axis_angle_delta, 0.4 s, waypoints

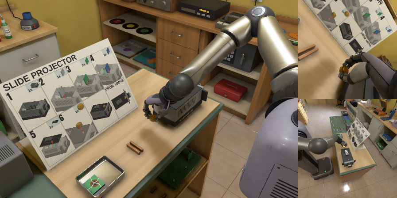R 473 -134 876, 0 0 -100, 100 -10 0, 20, tips 13 23 104, 20 55 105, 5 56 105, -8 35 48. Base. Camera 101 423 1483, 45 -65 -62, -82 -57 0

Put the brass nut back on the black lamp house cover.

position: -0.6 -5.4 7.6; rotation: 0.03 -0.01 1.00 2.1; gripper: 0.5; thumb: 0.0 0.9 -0.2; index: -0.1 -0.4 -0.1; middle: 0.0 -0.5 -0.2; ring: 0.0 0.1 -0.1
base: 0.0 0.0 0.0
